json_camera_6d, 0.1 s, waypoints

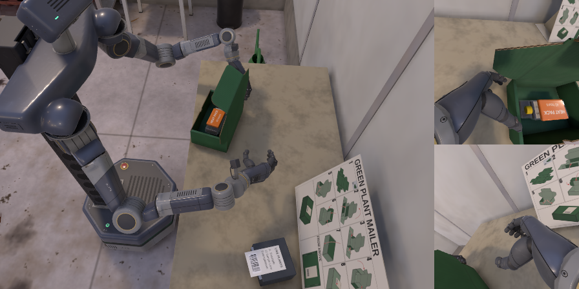R 146 31 1129, 6 -60 80, 100 7 -3, 64, tips 15 7 124, 21 85 125, 4 86 126, -12 87 122, -27 89 109. L 73 -227 1397, -38 90 20, -91 -33 -23, 96, tips 16 12 123, 24 -106 124, 6 -107 125, -10 -41 66, -21 -39 59. Base. Camera 1119, 1 -55 -83
{"right": {"position": [0.146, 0.031, 1.129], "rotation": [0.041, -0.799, -0.599, 0.997, 0.072, -0.027], "gripper": 0.064, "thumb": [0.015, 0.007, 0.124], "index": [0.021, 0.085, 0.125], "middle": [0.004, 0.086, 0.126], "ring": [-0.012, 0.087, 0.122], "little": [-0.027, 0.089, 0.109]}, "left": {"position": [0.073, -0.227, 1.397], "rotation": [0.145, 0.271, -0.952, -0.915, -0.330, -0.233], "gripper": 0.096, "thumb": [0.016, 0.012, 0.123], "index": [0.024, -0.106, 0.124], "middle": [0.006, -0.107, 0.125], "ring": [-0.010, -0.041, 0.066], "little": [-0.021, -0.039, 0.059]}, "base": [0.000, 0.000, 0.000]}

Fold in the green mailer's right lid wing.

{"right": {"position": [0.146, 0.030, 1.130], "rotation": [0.038, -0.800, -0.599, 0.998, 0.065, -0.025], "gripper": 0.064, "thumb": [0.015, 0.007, 0.124], "index": [0.021, 0.086, 0.125], "middle": [0.004, 0.086, 0.126], "ring": [-0.012, 0.086, 0.122], "little": [-0.027, 0.089, 0.110]}, "left": {"position": [0.069, -0.238, 1.396], "rotation": [-0.076, 0.517, -0.853, -0.909, -0.387, -0.154], "gripper": 0.096, "thumb": [0.015, 0.012, 0.123], "index": [0.024, -0.105, 0.124], "middle": [0.006, -0.107, 0.125], "ring": [-0.010, -0.041, 0.066], "little": [-0.022, -0.040, 0.059]}, "base": [0.000, 0.000, 0.000]}
